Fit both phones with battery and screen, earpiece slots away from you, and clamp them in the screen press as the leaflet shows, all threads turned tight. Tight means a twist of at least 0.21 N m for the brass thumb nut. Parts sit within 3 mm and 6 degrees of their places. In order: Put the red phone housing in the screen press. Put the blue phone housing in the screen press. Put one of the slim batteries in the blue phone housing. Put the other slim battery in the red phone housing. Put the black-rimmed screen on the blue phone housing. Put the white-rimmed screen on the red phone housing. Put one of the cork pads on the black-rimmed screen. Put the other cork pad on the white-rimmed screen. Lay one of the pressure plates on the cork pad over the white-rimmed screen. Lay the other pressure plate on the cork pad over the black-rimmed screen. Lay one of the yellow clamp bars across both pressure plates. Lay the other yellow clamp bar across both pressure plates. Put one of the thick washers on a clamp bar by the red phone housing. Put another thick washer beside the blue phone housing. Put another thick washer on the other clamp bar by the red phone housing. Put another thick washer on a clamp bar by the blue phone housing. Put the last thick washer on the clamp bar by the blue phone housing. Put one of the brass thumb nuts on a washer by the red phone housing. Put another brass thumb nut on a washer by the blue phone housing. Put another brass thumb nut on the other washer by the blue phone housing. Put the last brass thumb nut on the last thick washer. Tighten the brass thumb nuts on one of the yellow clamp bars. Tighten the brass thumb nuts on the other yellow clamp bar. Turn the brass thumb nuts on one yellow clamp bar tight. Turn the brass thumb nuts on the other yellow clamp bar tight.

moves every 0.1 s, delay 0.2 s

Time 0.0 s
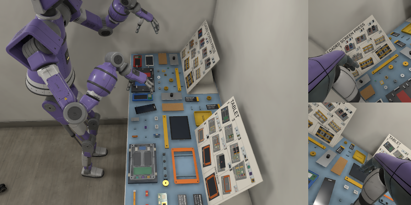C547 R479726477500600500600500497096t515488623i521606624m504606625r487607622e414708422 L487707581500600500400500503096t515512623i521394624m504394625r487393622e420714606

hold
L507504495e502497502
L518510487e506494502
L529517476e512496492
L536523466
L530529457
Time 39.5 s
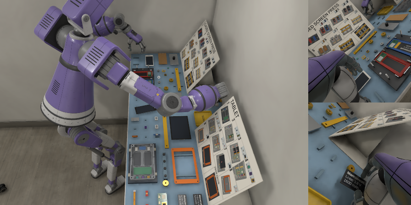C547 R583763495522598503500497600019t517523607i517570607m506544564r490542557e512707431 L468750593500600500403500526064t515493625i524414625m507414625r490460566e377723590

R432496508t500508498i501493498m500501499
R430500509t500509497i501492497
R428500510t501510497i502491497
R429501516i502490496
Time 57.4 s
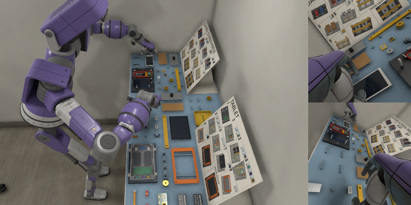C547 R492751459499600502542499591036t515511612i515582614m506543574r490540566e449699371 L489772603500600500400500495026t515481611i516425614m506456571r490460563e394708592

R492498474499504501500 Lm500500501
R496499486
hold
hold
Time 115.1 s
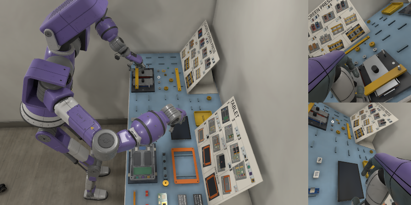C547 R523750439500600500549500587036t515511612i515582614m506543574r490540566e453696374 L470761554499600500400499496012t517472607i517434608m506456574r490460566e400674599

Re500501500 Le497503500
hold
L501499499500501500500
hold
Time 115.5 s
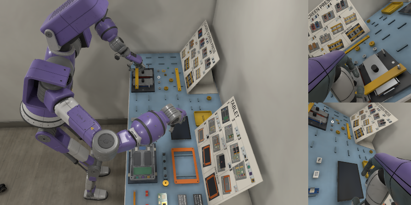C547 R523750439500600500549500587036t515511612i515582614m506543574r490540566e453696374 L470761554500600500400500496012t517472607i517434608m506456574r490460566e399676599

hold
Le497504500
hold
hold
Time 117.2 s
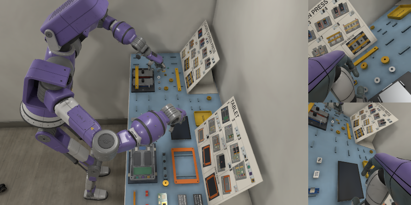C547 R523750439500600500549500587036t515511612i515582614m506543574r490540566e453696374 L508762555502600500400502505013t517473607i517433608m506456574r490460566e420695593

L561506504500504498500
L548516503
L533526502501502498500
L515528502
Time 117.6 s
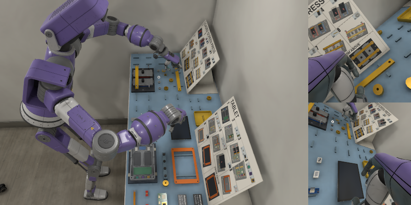C547 R523750439500600500549500587036t515511612i515582614m506543574r490540566e453696374 L533765556503600499401503510013t517473607i517433608m506456574r490460566e437702582

L506523502
L501514502
hold
hold
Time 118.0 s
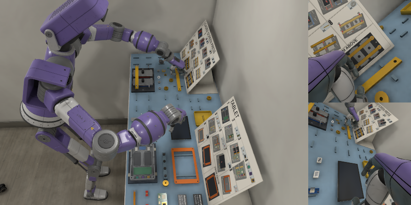C547 R523750439500600500549500587036t515511612i515582614m506543574r490540566e453696374 L537774557504600500401504511013t517473607i517433608m506456574r490460566e441706577

hold
L499509499500498499500
L498517498500496499500
L499520498
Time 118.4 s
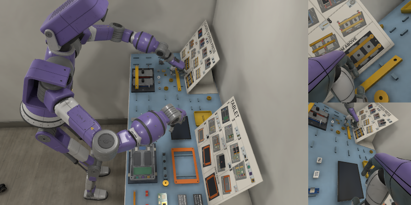C547 R523750439500600500549500587036t515511612i515582614m506543574r490540566e453696374 L537775557505600500401505510013t517473607i517433608m506456574r490460566e441707576

L500515499500498500500
L500510500
Lt500497500i500503500
Lt501495500i501505500
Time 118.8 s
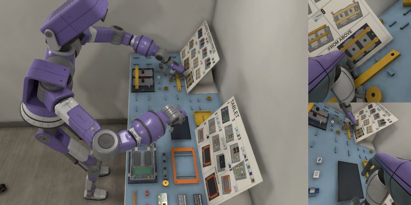C547 R523750439500600500549500587036t515511612i515582614m506543574r490540566e453696374 L536781556505600500400505506013t517473606i517433608m506456574r490460566e441710574

hold
Li500500499
Li499499500
Lt500500499i500503499
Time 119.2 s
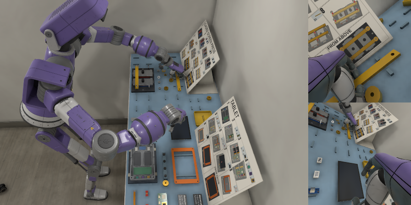C547 R523750439500600500549500587036t515511612i515582614m506543574r490540566e453696374 L536781556505600500400505506009t517470606i518436607m506456574r490460566e441710574

L501502499t501497498i501507498m500500498r500500498
Lt501493497i502510496m500500497r500500497
Lm500500497
L500500500t501491497i501509496m500500497r500500497
L500497499t501492497m500500497r500500497
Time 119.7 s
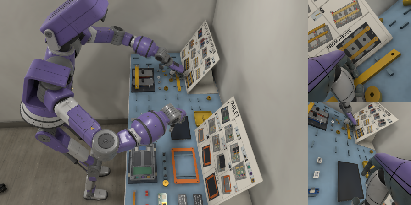C547 R523750439500600500549500587036t515511612i515582614m506543574r490540566e453696374 L536782556505600500400505506007t517470606i518438607m506456571r490460563e441710574

L500491500m500500497e500493505
L501476500t501492496i502509496m500500497r500500497
L498463500
L486457500m500500497r500499497
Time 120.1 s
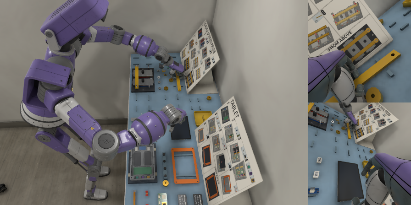C547 R523750439500600500549500587036t515511612i515582614m506543574r490540566e453696374 L536778556505600500400505506007t518469606i518438608m506456567r490460560e441707576

L470462500500500501500
L452475500500500502500
L439490499m500499498r500499499
L431500498499501503500
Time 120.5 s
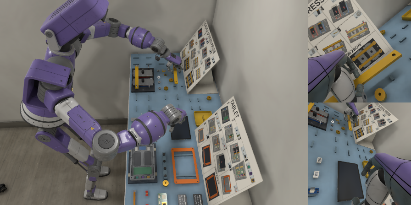C547 R523750439500600500549500587036t515511612i515582614m506543574r490540566e453696374 L526763556505600500400505506007t518469606i519438608m506456564r490459557e432700586

L433501498
L440502498499500503500r500499499
L450504498
L465508498
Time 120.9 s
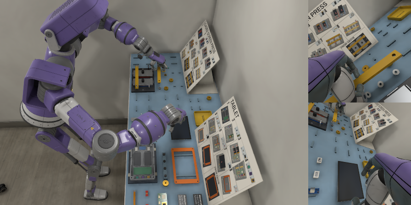C547 R523750439500600500549500587036t515511612i515582614m506543574r490540566e453696374 L500762555503600500400503507007t518469606i519438608m506455563r490458556e413692595

L477511499
L489508500
L496504500500501501500
hold
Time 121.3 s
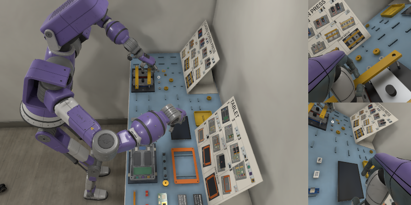C547 R523750439500600500549500587036t515511612i515582614m506543574r490540566e453696374 L489766555501600500400501506007t518469606i519438608m506455563r490457556e408688597

hold
hold
L501502500499499501500
L501504500499498501500
L501505500499498501500
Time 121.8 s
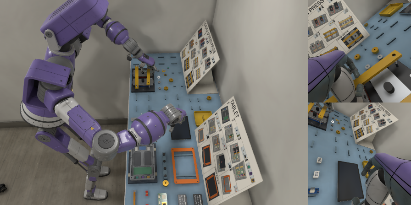C547 R523750439500600500549500587036t515511612i515582614m506543574r490540566e453696374 L489766555501600500400501507007t518469606i519438608m506455563r490457556e408689597

L500505500500498501500
L500504499
L500504499500499500500
L500503500
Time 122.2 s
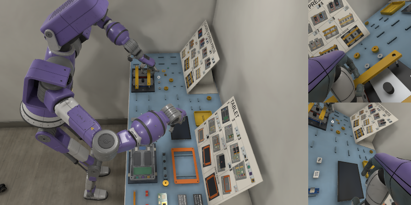C547 R523750439500600500549500587036t515511612i515582614m506543574r490540566e453696374 L489768555499600499400499504007t518469606i519438608m506455563r490457556e409690597

L500503500
L500504500
L500505500
L500506500e503499500
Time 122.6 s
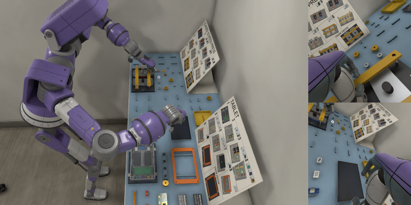C547 R523750439500600500549500587036t515511612i515582614m506543574r490540566e453696374 L489769555499600499400499504007t518469606i519438608m506455563r490457556e409691597

L500506500
L500505501
L499505500
L500505500
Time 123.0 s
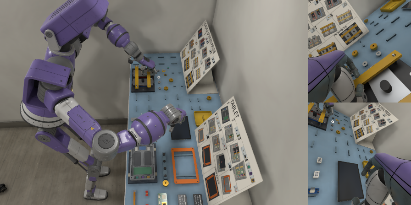C547 R523750439500600500549500587036t515511612i515582614m506543574r490540566e453696374 L489772555499600499400499504007t518469606i519438608m506455563r490457556e410691596

L500505500
L500504500
hold
hold
